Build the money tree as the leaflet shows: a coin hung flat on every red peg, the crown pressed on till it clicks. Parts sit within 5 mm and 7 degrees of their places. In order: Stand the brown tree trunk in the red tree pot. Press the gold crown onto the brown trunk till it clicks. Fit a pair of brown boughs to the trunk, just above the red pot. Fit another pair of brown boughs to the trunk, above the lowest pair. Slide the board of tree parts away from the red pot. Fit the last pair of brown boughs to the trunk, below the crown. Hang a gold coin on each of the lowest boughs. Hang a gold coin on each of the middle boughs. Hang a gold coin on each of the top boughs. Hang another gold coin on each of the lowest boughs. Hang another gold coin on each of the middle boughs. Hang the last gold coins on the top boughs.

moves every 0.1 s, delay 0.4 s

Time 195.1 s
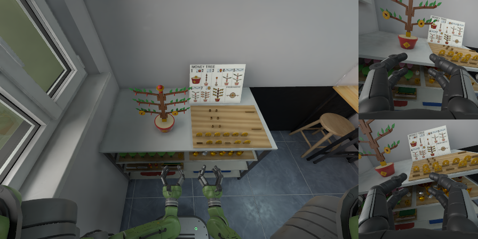C552 R539701320499508600598518500045t518470646i518531647m482530646r482469646e566641211 L490701320502509600599486500045t518531647i518469647m482469646r482531647e434646238 E500552

hold
hold
R500499500
hold
B501498500
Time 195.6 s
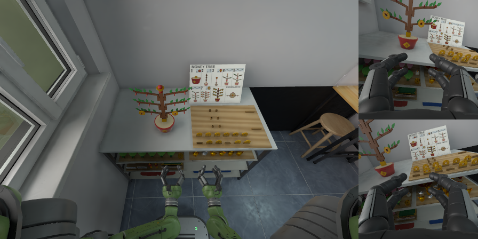C552 R539701320499508600598518500045t518470646i518531647m482530646r482469646e566641211 L490701320502509600599486500045t518531647i518469647m482469646r482531647e434646238 E500552

B506491500
B513480501
B520469501
B525460501
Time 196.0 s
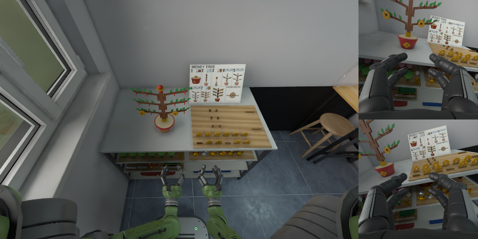C552 R539701320499508600598518500045t518470646i518531647m482530646r482469646e566641211 L490701320502509600599486500045t518531647i518469647m482469646r482531647e434646238 E500552

B529453501
B533448501
B535445501
B535445502
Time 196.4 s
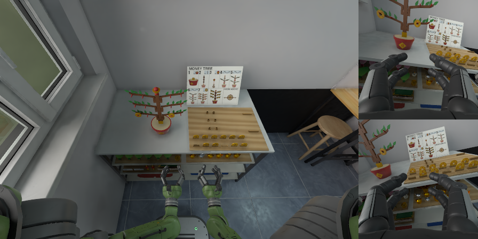C552 R540701321499508600599517499045t518470646i518531647m482530646r482469646e566641211 L492701321502508600599486499045t518531647i518469647m482469646r482531647e434646238 E500552

R499500500 B533447502
B531451501
B528456501
B523464501
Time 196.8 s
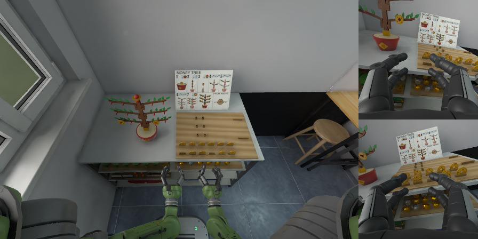C552 R539701320499508600598518500045t518470646i518531647m482530646r482469646e566641211 L490701320502509600599486499045t518531647i518469647m482469646r482531647e434646238 E500552

B517473501
B511483500
hold
hold
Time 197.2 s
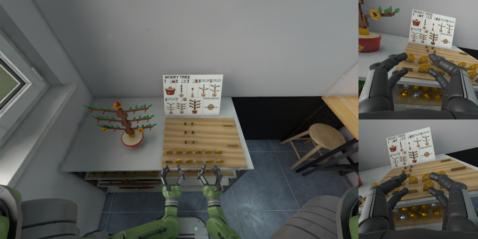C552 R538701320499508600598518500045t518470646i518531647m482530646r482469646e563641209 L489701319502509600599486500045t518531647i518469647m482469646r482531647e431646236 E500552

R497499498 L497500499 B500500500
R498505504 L499505505
R501511511 L502511512
R502517517 L502516518
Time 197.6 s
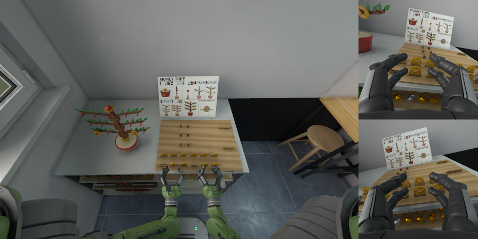C552 R537701319499508600598518500045t518470646i518531647m482530646r482469646e564641210 L489701319502509600599486500045t518531647i518469647m482469646r482531647e432646236 E500552

R501519519 L500518520
R499514517 L499515516
R498509512 L498510511
R499506508 L498507508
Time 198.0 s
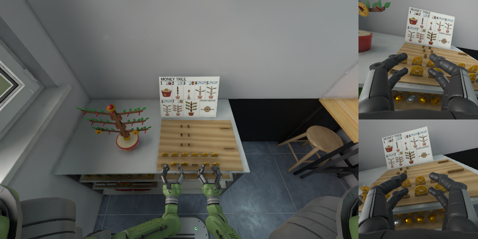C552 R539704323499508600598517500045t518470646i518531647m482530646r482469646e563642213 L490704323502508600599486500045t518531647i518469647m482469646r482531647e437647238 E500552

R500504507 L500504508
R500502505 L500502505
hold
hold
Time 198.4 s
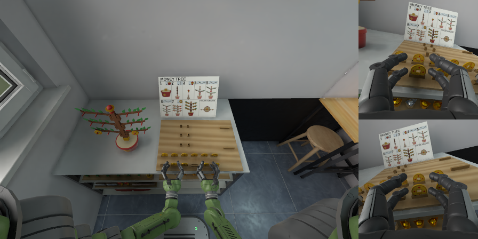C552 R538710329499508600598518500045t518470646i518531647m482530646r482469646e556646220 L489710329502508600599486500045t518531647i518469647m482469646r482531647e444648239 E500552

hold
hold
hold
R501501500t500505500i500495500m500495500r500504500 L501500499t500495500i500505500m500504500r500495500
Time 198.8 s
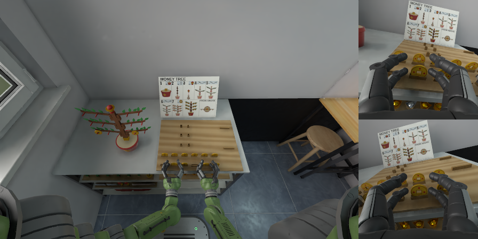C552 R538711331499508600598518500045t518470646i518531647m482530646r482469646e555646222 L490711331502509600599486500045t518531647i518469647m482469646r482531647e446648241 E500552

R501502500 L502500500
Ri500495500r500504500 L502500500i500505500m500505500r500495500
R500499500t500502500i500496500m500497500r500503500 L501499500t500496499i500505499m500505499r500495499
R500493499t500508497i500487496m500487496r500513497 L500494499t500491497i500512496m500512497r500488496
R500487499t500515495i500479492m500478492r500522493 L499487499t501500500i500499500m500502500r500498500
R499480497500501499500t500498501i500503501m500500501r500502501 L499480498501501501500t500503501i500497501m500502501
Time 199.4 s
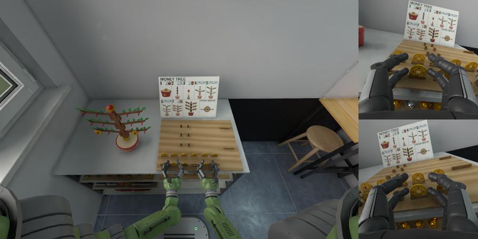C552 R539711331499508600598518499038t518473646i518528647m482527646r482471646e554646222 L490711331502509600599486500038t518527647i518473647m482472646r482528647e446648241 E500552

R498475496501502495500m500501501r500502501 L497475497501503503500
R494473495502504489500 L492471500502506507500i500498501m500503500
R489471496502507484500 L486468506504509511500
R484469495501509481500m500498500r500503499 L481465512505511513500m500503499r500497499
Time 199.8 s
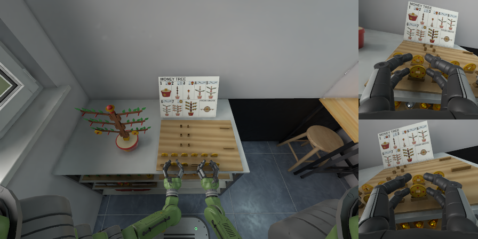C552 R539709331499508600598518500016t518482644i518514643m482524646r482474646e555646220 L490709331502509600599486500024t518520645i518481645m482474646r482526646e444648239 E500552

R481467494500510480500r500503499 L478462514506512514500m500504499
R480468493499510482500m500497499r500503499 L481465511505511514500r500496499
R481471494499509485500m500496499r500503499 L485472508503509513500
R485478495499506490500 L491480506502506509500m500504499
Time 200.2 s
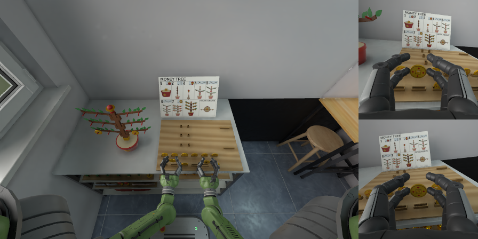C552 R537697330506506600600504494033t518475647i518524647m482527647r482473647e563643217 L488697332509507599600496491034t518525647i518475647m482473647r482527647e435645231 E500552

R489484497499504494500m500496499r500504499 L494487503502503506500r500495499
R495491499500503497500m500495499 L498493501501501503500
hold
Rm500495499 Lm500505499r500495499
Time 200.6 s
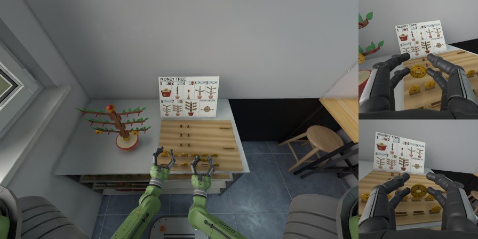C552 R530685327519504598596480482034t518475647i518525647m482527647r482474647e571644227 L481683336522504597596514477034t518525647i518475647m482474647r482527647e436641216 E500552

R500500500500500500500 L500500500
Rm500494499r500505499 Lr500494499
hold
B500501500
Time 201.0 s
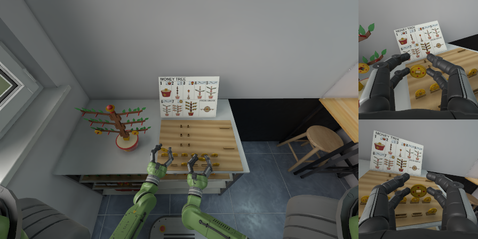C552 R526680326525504597593472477034t518475647i518525647m482527647r482474647e570644229 L479679338526505596594522474034t518525647i518475647m482474647r482526647e437641214 E500552

Rm500494498 Lm500506498r500494499 B500507500
B500517500
Rr500506499 B501527500
Rm500494499 B501536499
Lr500493498 B501545499
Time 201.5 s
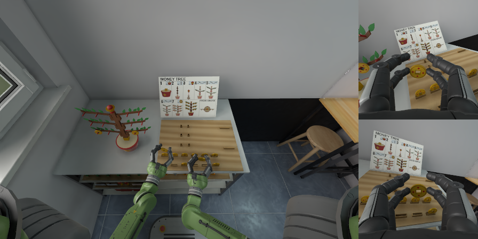C552 R526680326525504597593473477034t518475647i518525647m482526647r482474647e570644229 L479679338526505596594522474034t518525647i518475647m482474647r482526647e437641214 E500552

Rm500493499 B501552499
Lr500492498 B502556500
Rr500507499 Lm500506499 B501560500
Rr500507498 B501562499
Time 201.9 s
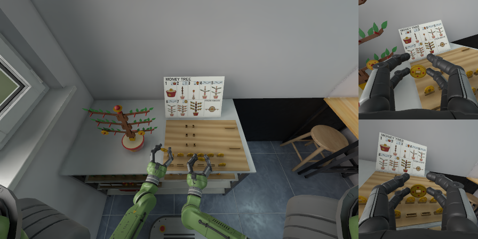C552 R525680326524504597594473478034t518475647i518525647m482526647r482474647e571644230 L478679338526505597594522474034t518525647i518475647m482474646r482526647e438641214 E500552

Rm500493498 Lm500507499 B501563499
Rr500508498 B502562499
B502560500
Lm500508498 B501555500
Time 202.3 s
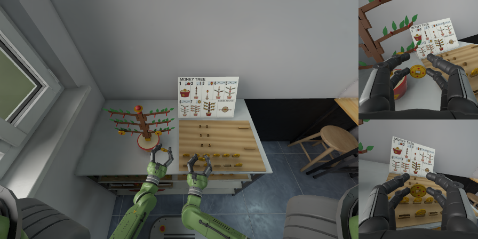C552 R526680326525504597593473477034t518475647i518525647m482526647r482474647e573644229 L479679338526505596594522474034t518525647i518475647m482474647r482526647e440641214 E500552

R501500500r500508498 B501549499
B501542499
Rm500492498 Lm500508498r500492498 B501534500
Rr500509498 B500525500
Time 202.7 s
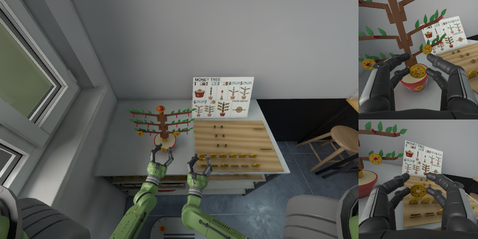C552 R527680326525504597593472477034t518475647i518525647m482526647r482474647e574644229 L479679338526504596594522474034t518525647i518475647m482474647r482526647e441641214 E500552

B500515500
Lm500509498
hold
hold
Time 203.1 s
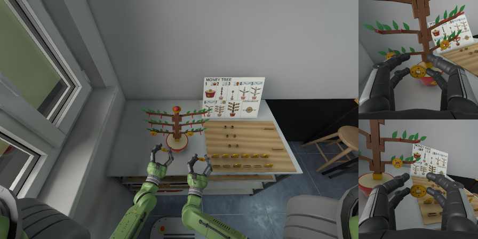C552 R527680326525504597593472477034t518475647i518525647m482526647r482474647e572644229 L480679338526505596594522474034t518525647i518475647m482474647r482526647e439641214 E500552

hold
Lm500509498
Rm500491498r500510498
hold
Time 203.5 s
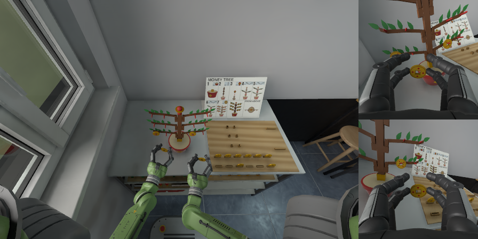C552 R527680326525504597593472477034t518475647i518525647m482526647r482474647e571644229 L480679338526505596594522474034t518525647i518475647m482474647r482526647e438641214 E500552

Lm500510498r500491498
Rr500510497
hold
hold
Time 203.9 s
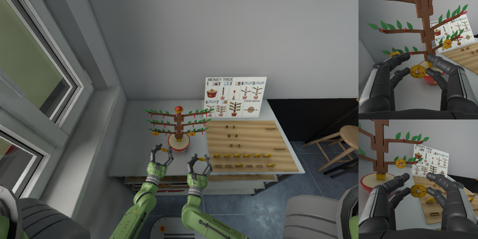C552 R526680326525504597593472477034t518475647i518525647m482526647r482474647e570644229 L479679338526505596594522474034t518525647i518475647m482474647r482526647e438641214 E500552

Lm500510497
Rm500490497 Lr500491497
R498497502500499499500 L498497501500499501500
R497493505500498497500 L497493502501498503500
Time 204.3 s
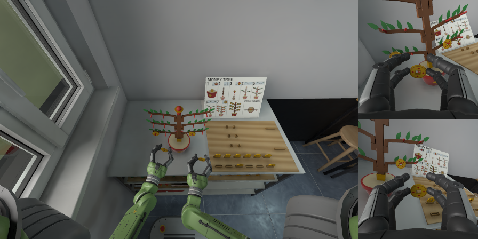C552 R526680326525504597593473477034t518475647i518525647m482526647r482475647e570644229 L479679338526505596594522474034t518525647i518475647m482474647r482526647e437641214 E500552

R495488509499496493500 L494487504502497505500
R493484513499494490500 L491482506502496507500r500490498
R489478518499492488500m500490497 L488476508503494509500
R487472522500491485500r500510497 L486471509504492512500
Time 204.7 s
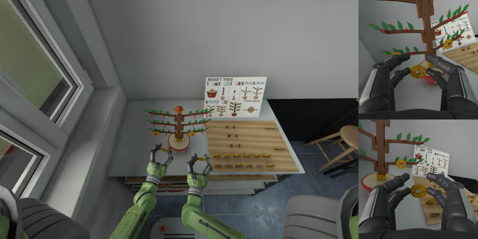C552 R526679326524504597593471478034t518475647i518525647m482526647r482475647e570644229 L479678338525505597594523475034t518525647i518475647m482475647r482526646e437641214 E500552

R486470523500491484500m500489497 L486469509504490513500r500489498
R486470523500490484500 L487470508504489513500
R487474521501491485500 L490474506503490511500r500489497
R490478517501493488500 L494478505502492509500
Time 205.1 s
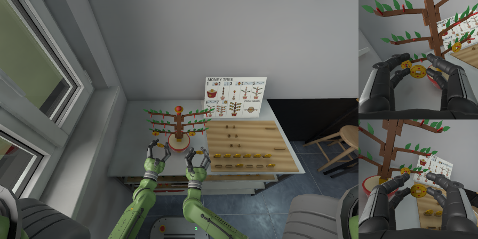C552 R522673332517503599590459486034t518475647i518525647m482526647r482474647e569644227 L475671341519504598592533481034t518525647i518475647m482475647r482526647e437639213 E500552

R493484512501495491500 L496483504501494506500r500489497
R495489508501496494500 L498488502500496504500r500489497
R497494504r500511498 L499494500500498503500
R499498501500499499500m500489498
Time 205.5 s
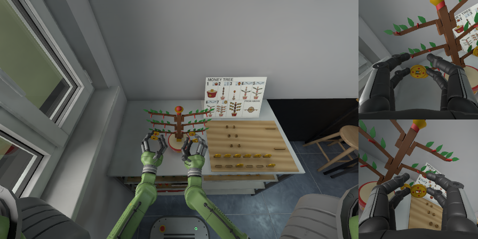C552 R516660343503499600578438497034t518475647i518525647m482526646r482474646e565643224 L469657344503501600586551497034t518525647i518475647m482475647r482526647e436634215 E500552

hold
Rr500511497 Lr500488497
Rm500488497
R500500505500500501500 L501500505
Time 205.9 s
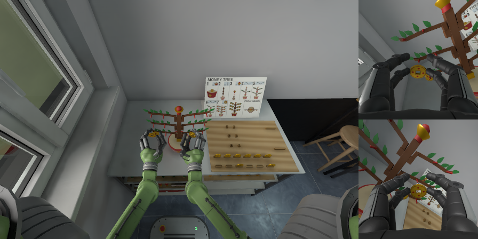C552 R514655346498499600574432500034t518475647i518525647m482526646r482474647e563643224 L468653345498500600583556501034t518525647i518475647m482475647r482526647e436632216 E500552

R500501512499500502500 L501500512500499501500
R501501519498500503500 L500500520500499502500
R501501523498500504500 L500501525499500503500
R501501521498500503500 L500501522499500502500
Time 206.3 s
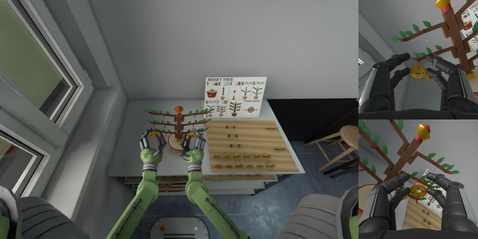C552 R514656346498499600573432500034t518475647i518525647m482526647r482474647e563643224 L468653345498500600583556501034t518525647i518475647m482474647r482526647e436632216 E500552

R500500516r500512497 L500501516
R500500511 L501501511
R500500509 L500500508
R500501507r500512496 L500500507m500511498
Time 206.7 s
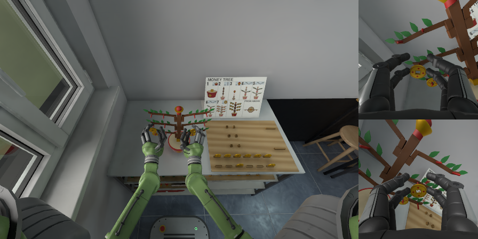C552 R514656354498501600577436502034t518475647i518525647m482526647r482474647e558645228 L468653354498500600581558502034t518525647i518475647m482474647r482525647e440634222 E500552

R500502506m500487496 L500502506
R500501504 L500502504m500511497
R500501501
R500500499500500501500 Lr500488496
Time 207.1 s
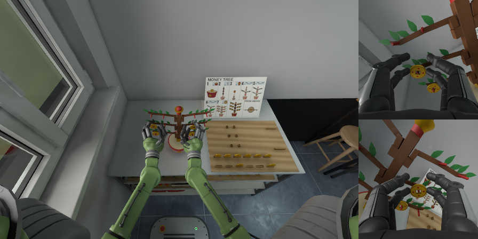C552 R514657359498501600577436502034t518475647i518525647m482526647r482475647e555645231 L468654359498501600581558502034t518525647i518475647m482474647r482525647e443635226 E500552

hold
R500499499
Lm500512497
hold
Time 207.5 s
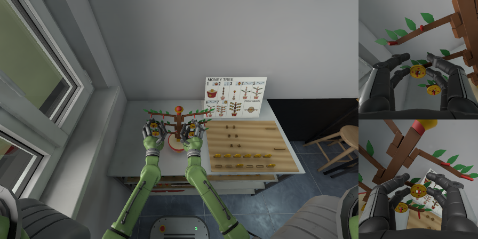C552 R514657361498502600577436502034t518475647i518525647m482525647r482474646e554646232 L468655361498501600581558501034t518525647i518475647m482474647r482525647e444636228 E500552

Rt500496500i500504500m500491497r500509497 Lt500504500i500496500m500508497r500493497
Rt500493500i500507500m500496498r500504498 Lt500507500i500493500m500504498r500497498
Rm500497498r500503498 Lm500503498r500498499
Ri500504500m500498498r500502498 Lm500502498r500499499
Rm500499499r500501499 Lm500501499r500500499
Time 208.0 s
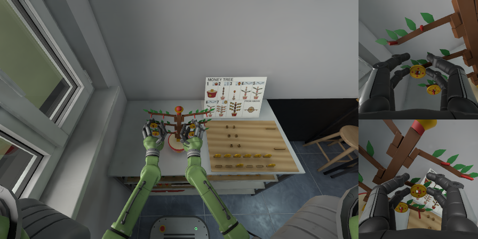C552 R514657361498501600577437502034t518475647i518525647m482525647r482474646e554646233 L468655361498501600581558501034t518525647i518475647m482474647r482525646e444636228 E500552

Rm500500499r500500499 Lm500500499r500501500
Rm500501500 Lm500499500r500501500
Rm500502500r500499500 Lm500498501r500502501
Rm500502501r500498501 Lm500497501r500503501
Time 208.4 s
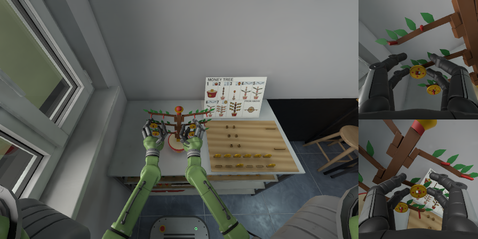C552 R514657361498502600577437502047t518468647i518531647m482526645r482473645e554646233 L468655361498501600581558501047t518532647i518468647m482474645r482527645e444636228 E500552

Rm500503501r500497502 Lm500496501r500504501
Rm500504501r500496501
Rr500497501 Lm500497501
hold
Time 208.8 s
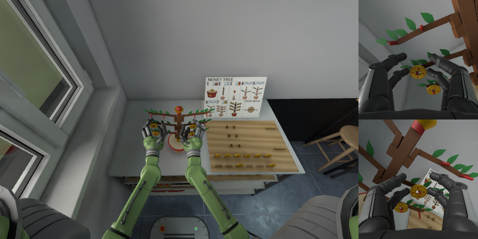C552 R514657361498502600577437502048t518468647i518532647m482528645r482473645e554646233 L468655361498501600581558501048t518532647i518468647m482472645r482528646e444636228 E500552

R500499499 Lm500499500
R500499498
L501499498
hold
L500499499
Rt500501500i500499500m500499500r500501500 Lt500499500i500502500m500501500r500499500
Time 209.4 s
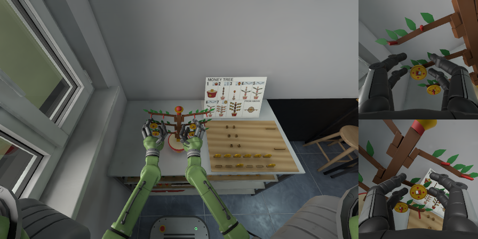C552 R514657361498502600577437502048t518468647i518532647m482532646r482468647e554646233 L468655361498501600581558501048t518532647i518468647m482468647r482532646e444636228 E500552

R501500493t500505500i500495500m500495500r500505500 L500500493t500495500i500505500m500505500r500495500
R502501484501500499500 L499501484501500500500i500506500
R502502483502500498500t500505500i500495500m500496500r500505500 L499502483502500500500t500495500i500506500m500505500r500495500
R503502488503500499500t500505500i500495500m500496500r500505500 L498504488503500500500t500495500i500506500m500505500r500495500
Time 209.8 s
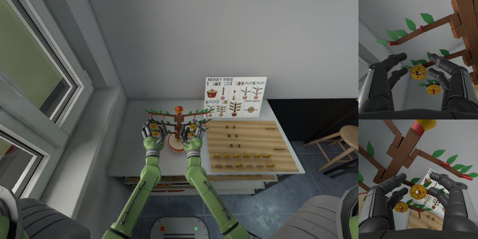C552 R514657361498501600577437502048t518468647i518532647m482532646r482468647e554646232 L468655360498501600581558501048t518532647i518468647m482468646r482532646e443636228 E500552

R503504494503500499500t500505500i500495500m500496500r500505500 L497504495503500499500t500495500i500506500m500505500r500495500
R503505498503500499500t500505500i500495500m500496500r500505500 L497505498503501499500t500495500i500506500m500505500r500495500
R503504500502500499500t500505500i500495500m500496500r500505500 L497505499t500495500i500506500m500505500r500495500
R503504499502500499500t500505500i500495500m500496500r500505500 L497505499502500499500t500495500i500506500m500505500r500495500
